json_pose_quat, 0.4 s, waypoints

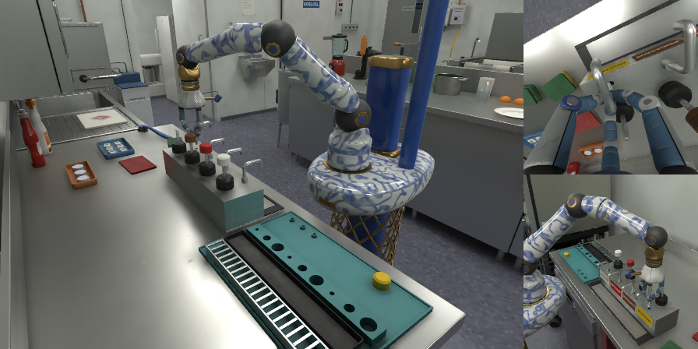R 360 -443 1062, 1 0 -100, 89 45 1, 4, tips 0 -10 146, 10 6 146, -7 4 146. Base. Camera 993 511 1429, -64 -63 -43, -70 72 -1
{"arm": {"position": [0.360, -0.443, 1.062], "rotation": [0.002, 0.524, 0.852, 0.003], "gripper": 0.004, "thumb": [0.000, -0.010, 0.146], "index": [0.010, 0.006, 0.146], "middle": [-0.007, 0.004, 0.146]}, "base": [0.000, 0.000, 0.000]}

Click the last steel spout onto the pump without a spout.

{"arm": {"position": [0.360, -0.442, 1.061], "rotation": [0.002, 0.509, 0.861, 0.006], "gripper": 0.015, "thumb": [0.000, 0.008, 0.135], "index": [-0.015, -0.010, 0.127], "middle": [0.018, -0.009, 0.126]}}
